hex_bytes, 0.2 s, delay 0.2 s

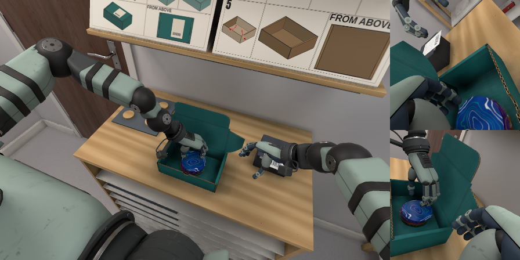R 174 497 304, -44 89 -11, -33 -5 94, 64, tips 12 1 104, 17 77 105, 3 77 105, -10 78 102. L 6 565 375, 0 100 1, -100 0 -9, 39, tips 13 -14 104, 18 -65 105, 3 -66 105, -11 -67 102. Base. Camera 645, 2 75 66, 100 -2 0

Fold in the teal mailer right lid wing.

7F88167B580C92395633D80080080080080080080080080080080080080F8168218148127BB8CA7F58908178007B080D8007ED80B800800800800800800
